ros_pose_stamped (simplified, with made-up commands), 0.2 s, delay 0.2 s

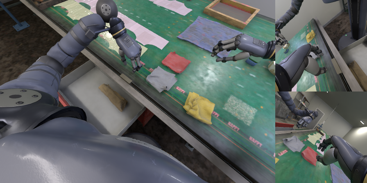R 561 -154 1001, 8 57 -82, 11 81 57, 21, tips 15 29 124, 23 65 125, 6 65 125, -10 40 66, -21 39 60. L 420 189 941, 0 1 -100, 31 95 0, 44, tips 15 -17 124, 24 -76 125, 6 -76 125, -10 -40 67, -22 -39 60. Base. Head 22 62. Camera 110 24 1347, 43 18 -88, 38 -93 0
right_pose: {position: {x: 0.5612, y: -0.1535, z: 1.0006}, orientation: {x: 0.062, y: 0.952, z: 0.299, w: 0.021}}
right_gripper: {position: 0.0207}
right_thumb: {thumb_x: 0.0151, thumb_y: 0.0288, thumb_z: 0.1240}
right_index: {index_x: 0.0234, index_y: 0.0645, index_z: 0.1252}
right_middle: {middle_x: 0.0060, middle_y: 0.0646, middle_z: 0.1248}
right_ring: {ring_x: -0.0100, ring_y: 0.0398, ring_z: 0.0661}
right_little: {little_x: -0.0214, little_y: 0.0388, little_z: 0.0598}
left_pose: {position: {x: 0.4195, y: 0.1890, z: 0.9413}, orientation: {x: -0.157, y: -0.988, z: -0.003, w: 0.002}}
left_gripper: {position: 0.0440}
left_thumb: {thumb_x: 0.0148, thumb_y: -0.0172, thumb_z: 0.1245}
left_index: {index_x: 0.0236, index_y: -0.0763, index_z: 0.1253}
left_middle: {middle_x: 0.0062, middle_y: -0.0762, middle_z: 0.1250}
left_ring: {ring_x: -0.0099, ring_y: -0.0404, ring_z: 0.0666}
left_little: {little_x: -0.0215, little_y: -0.0392, little_z: 0.0599}
base: {forward: 0.0000, left: 0.0000, turn_left: 0.000}
head: {pan: 0.386, tilt: 1.083}

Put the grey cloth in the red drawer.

right_pose: {position: {x: 0.5646, y: -0.1822, z: 1.0081}, orientation: {x: 0.050, y: 0.952, z: 0.300, w: 0.017}}
right_thumb: {thumb_x: 0.0152, thumb_y: 0.0284, thumb_z: 0.1240}
right_index: {index_x: 0.0233, index_y: 0.0646, index_z: 0.1252}
right_middle: {middle_x: 0.0059, middle_y: 0.0645, middle_z: 0.1248}
right_ring: {ring_x: -0.0100, ring_y: 0.0397, ring_z: 0.0661}
right_little: {little_x: -0.0208, little_y: 0.0389, little_z: 0.0592}
left_pose: {position: {x: 0.4611, y: 0.1223, z: 0.9214}, orientation: {x: -0.170, y: -0.985, z: -0.001, w: 0.001}}
left_gripper: {position: 0.0441}
left_thumb: {thumb_x: 0.0147, thumb_y: -0.0171, thumb_z: 0.1245}
left_index: {index_x: 0.0236, index_y: -0.0760, index_z: 0.1255}
left_middle: {middle_x: 0.0062, middle_y: -0.0764, middle_z: 0.1248}
left_ring: {ring_x: -0.0099, ring_y: -0.0405, ring_z: 0.0668}
left_little: {little_x: -0.0211, little_y: -0.0392, little_z: 0.0593}
